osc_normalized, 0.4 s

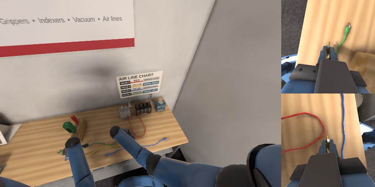R 430 37 919, 8 -47 -88, -99 -15 -1, 14. L 340 504 922, -8 48 -87, 98 17 1, 14. Base. Camera 113 -7 1747, 72 -6 -69, -8 -100 0

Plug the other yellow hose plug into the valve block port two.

[0.180, 0.093, 0.425, 0.108, -0.035, 0.135, 0.98, 0.174, -0.210, 0.452, -0.010, -0.005, -0.114, 1.00, 0.000, 0.000, 0.000]
